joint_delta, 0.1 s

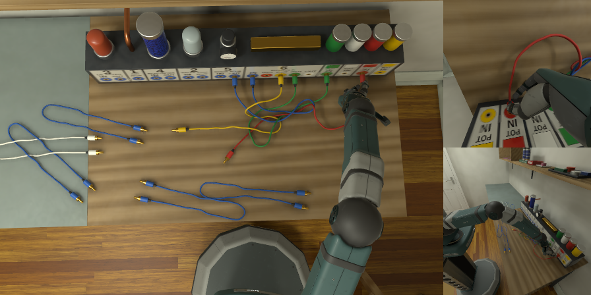R joints 8 63 70 15 -150, 796 -128 53, 82 -41 -40, -22 43 -88, 6, tips 16 32 124, 16 62 125, 7 43 73. Torso joints 710. Base. Camera 366 235 1276, 13 2 -99, 19 -98 1

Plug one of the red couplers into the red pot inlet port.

R486449580463571511t499493500i499506500m500500502 B500500500
